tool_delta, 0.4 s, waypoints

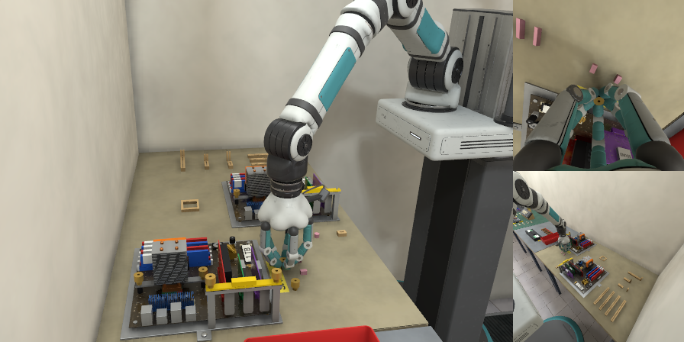R 61 504 770, 0 100 0, -34 0 -94, 11, tips 0 -13 147, 13 -4 146, 8 11 147, -8 11 146, -13 -4 147. Base. Camera 1332, 0 38 93, 100 -1 0

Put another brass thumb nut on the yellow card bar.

R496475417500500449489t500511494i487504492m491489492r508489492l515505491
